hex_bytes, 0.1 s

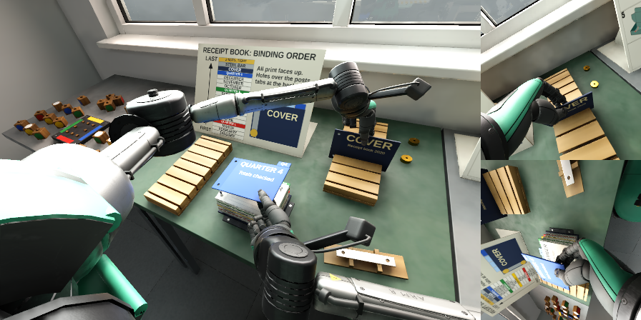R 4 370 265, -27 7 96, 21 98 -1, 0, tips 14 39 124, 23 53 125, 5 51 125, -10 43 56, -22 41 51. L 271 387 435, 21 97 -11, -47 1 -88, 0, tips 15 -41 124, 24 -53 125, 6 -54 125, -10 -42 56, -22 -42 51. Base. Head 38 36. Camera 1239, -8 70 71, 99 12 0

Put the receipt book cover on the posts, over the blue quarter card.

7FB81480A7E47DE7EBFFF800800800800800800800800800800800800800800800800800800800800800FFF800800800800800800800800800800800800800800800800800800800800
